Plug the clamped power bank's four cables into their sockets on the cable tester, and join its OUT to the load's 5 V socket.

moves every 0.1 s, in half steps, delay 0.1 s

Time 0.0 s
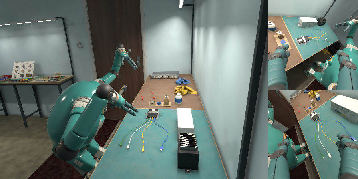C518 R482591471527561574576534445126t500425646i512574647m488574647e421613411 L487566618531560426431461439126t500575645i512426647m488426647e444596687

hold
R500494500 L500494500
R498482500e502488500 L498482500e498484500
R498468500500500498500e502474502 L496468500500500498500e498470498
R498456500e500460500 L496454500e498456500
R498446500e502450500 L498444500e492444499
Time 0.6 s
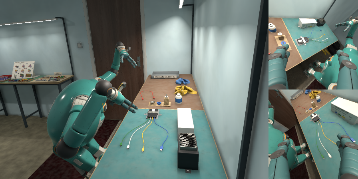C518 R481586471527561575576534445126t500425646i512574647m488574647e422610411 L486560618532560426431461439126t500575645i512426647m488426647e443592687

R498446500500500500500e502448500 L498446500e492444499
R498452500e496454500 L498452500500500498500e494454498
R500456500500500498500e494454500 L498456500e496458498
R500454500e492452501 L498454500e494454496
R498454498e490448501 L500454500e492452497
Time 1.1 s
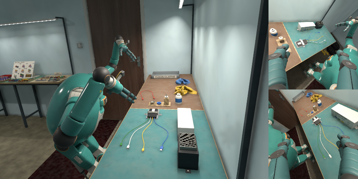C518 R481570471528561574577533445126t500425646i512574647m488574647e421594411 L485545618532559426430462439126t500575645i512426647m488426647e441575686

R498456498e488448499 L500456500e490454495
R500460500e488450499 L502460500e492456495
R504470502500500502500e488456501 L504470500e494466494
R506484500e484464501 L508486501500500502500e490476495
R506498500500500502500e490482501 L510500501500500504500e494490496
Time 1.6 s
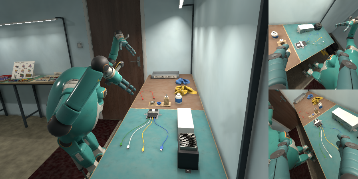C518 R481561471527561575576533445126t500425646i512574647m488574647e419583411 L486535617532559426430462439126t500575645i512426647m488426647e439566686

R504508500 L508508499
R502506500500502502500
hold
hold
B501500499
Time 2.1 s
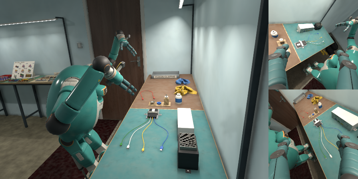C518 R482562471527561575576535444126t500425646i512574647m488574647e417581411 L487536618531560426431461439126t500575645i512426647m488426647e439565685

B505497490
R502498500 B513493475
B522488459
B529484447
B534480437
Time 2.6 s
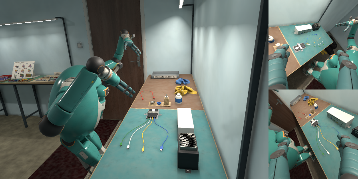C518 R481561461533561572570534438126t500425646i512574647m488574647e413581407 L499536606525560424426461445126t500575645i512426647m488426647e453565679

B536478432
L498498499 B536478431
B534480435
B530483443
B524486454
